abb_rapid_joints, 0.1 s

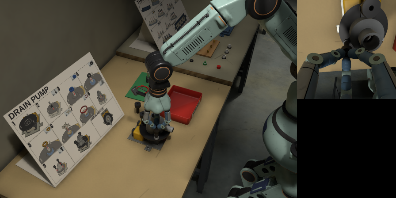R joints -45 32 93 -8 50 166, 371 375 127, 0 0 -100, -45 -89 0, 7, tips 0 -12 147, 10 6 146, -10 6 146. Torso joints 273. Base. Camera -73 1094 976, 42 -63 -65, -83 -56 1
MoveAbsJ [-44.5,31.6,92.7,-7.6,50.1,165.7], vmax, fine, tool0;
g_MoveTo 7.5;
Set_thumb [0.0,-11.8,146.6];
Set_index [9.9,6.0,146.1];
Set_middle [-10.4,5.6,146.0];
Set_torso [272.5];
Set_base [0.0,0.0,0.0];

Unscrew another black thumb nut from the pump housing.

MoveAbsJ [-44.4,32.7,92.9,-7.7,48.9,154.4], vmax, fine, tool0;
g_MoveTo 7.6;
Set_index [10.6,6.6,147.0];
Set_middle [-11.0,6.3,146.8];
Set_base [-0.1,-0.1,0.0];
